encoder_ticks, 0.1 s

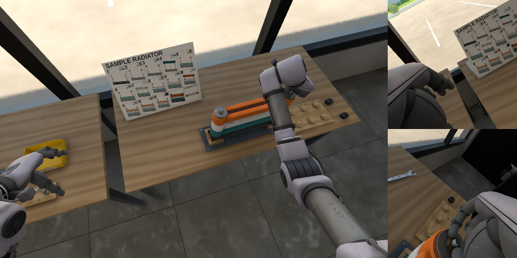R joints 32 19 72 -20 -96 72, 549 -530 240, 0 0 -100, 8 -100 0, 1, tips 7 36 108, 22 60 110, 5 45 63, -12 43 56, -28 41 51. L joints 6 36 136 38 -93 33, 450 312 336, 0 -20 -98, -100 0 0, 96, tips 15 12 123, 26 -105 124, 5 -106 125, -16 -106 122, -40 -102 103. Torso joints 602. Base. Head -17 64. Camera 219 -18 874, 42 -13 -90, -30 -96 0
2412,2270,2873,1824,958,2872,1,7,36,108,22,60,110,5,45,63,-12,43,56,-28,41,51,2113,2457,3591,2484,989,2420,96,15,12,123,26,-105,124,5,-106,125,-16,-106,122,-40,-102,103,602,0,0,2048,1852,2778

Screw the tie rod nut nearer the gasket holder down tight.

2417,2271,2864,1824,958,2870,0,21,62,89,20,32,87,5,45,63,-12,43,56,-27,40,51,2114,2453,3591,2482,986,2418,96,15,12,123,26,-105,124,5,-106,125,-16,-106,122,-40,-102,103,602,0,0,2048,1853,2778
